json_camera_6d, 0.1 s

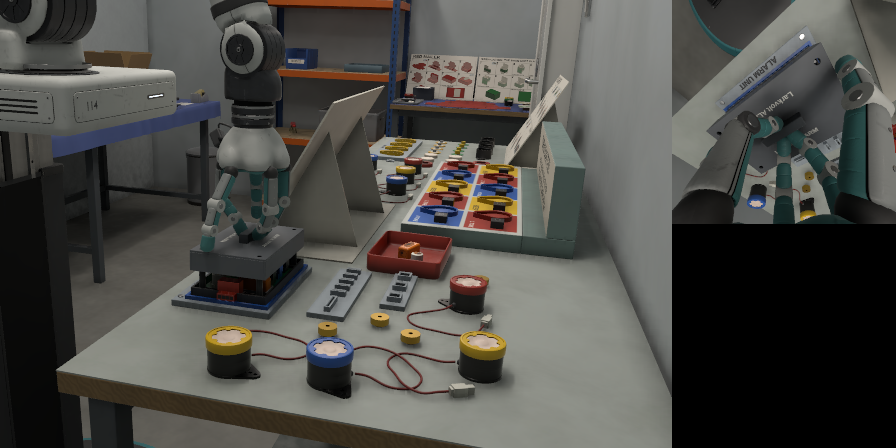R -121 6 960, -4 96 27, 97 10 -24, 11, tips 0 -16 146, 89 -29 145, 7 10 146, -7 10 146, -89 -29 145. Base. Camera 1168, 4 -96 -28
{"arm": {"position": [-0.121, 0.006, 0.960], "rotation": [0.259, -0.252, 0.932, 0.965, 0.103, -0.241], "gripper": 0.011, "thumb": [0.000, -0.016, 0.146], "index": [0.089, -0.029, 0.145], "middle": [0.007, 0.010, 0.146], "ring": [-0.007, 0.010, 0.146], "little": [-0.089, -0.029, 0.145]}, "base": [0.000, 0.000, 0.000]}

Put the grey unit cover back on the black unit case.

{"arm": {"position": [-0.120, 0.011, 0.961], "rotation": [0.259, -0.252, 0.932, 0.965, 0.100, -0.242], "gripper": 0.000, "thumb": [0.000, -0.008, 0.142], "index": [0.089, -0.029, 0.145], "middle": [0.004, 0.002, 0.142], "ring": [-0.005, 0.004, 0.143], "little": [-0.090, -0.029, 0.145]}, "base": [0.000, 0.000, 0.000]}
